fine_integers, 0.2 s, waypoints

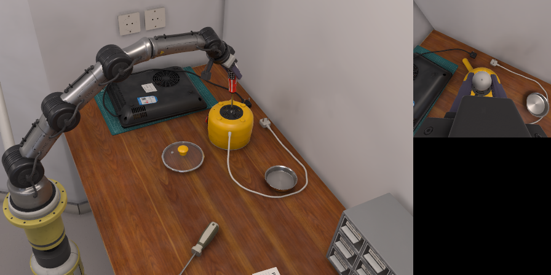R 704 138 1040, 54 26 -80, 39 -92 -4, 33. Camera 56 -957 1934, 33 65 -69, 90 -42 3
70353,13811,104001,-27830,-5503,-9133,3257

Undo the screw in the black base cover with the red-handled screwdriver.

70378,13781,104087,-28991,-1226,-9583,0
